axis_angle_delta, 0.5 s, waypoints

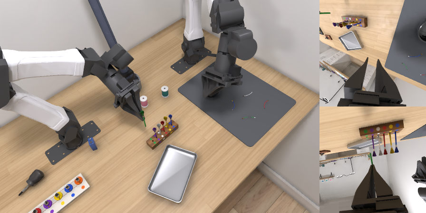R 223 -93 116, 92 7 -39, -9 100 -1, 3. L 313 114 139, 26 -45 -86, 16 89 -42, 24. Camera 630 -301 761, -49 35 -80, 65 75 -8

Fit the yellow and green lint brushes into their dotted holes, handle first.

right position: 2.6 -0.1 -4.0; rotation: 0.47 0.02 -0.88 3.5; gripper: 0.0
left position: 3.2 9.4 0.2; rotation: 0.55 -0.83 0.01 28.7; gripper: 2.4
